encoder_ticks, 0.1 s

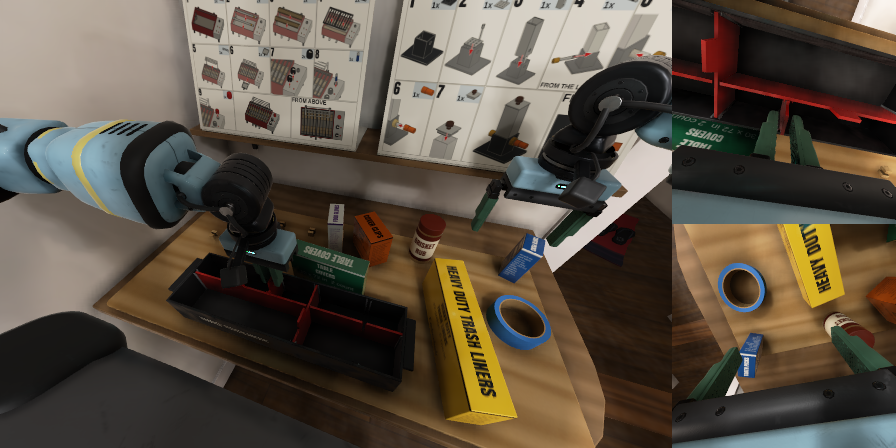R joints 137 35 -100 89 -74 91 -127, 550 -190 199, 0 0 -100, 0 100 0, 110. L joints 136 53 -109 130 -85 79 -104, 391 215 100, 0 0 -100, -1 100 0, 16. Torso joints 390. Base. Camera 199 25 477, 68 22 -70, 30 -95 0
3610,2446,911,3063,1201,3087,604,110,3601,2646,802,3528,1085,2952,862,16,390,0,0,2048

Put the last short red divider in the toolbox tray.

3610,2444,911,3062,1201,3087,604,110,3632,2675,827,3501,1132,2993,857,16,390,0,0,2048
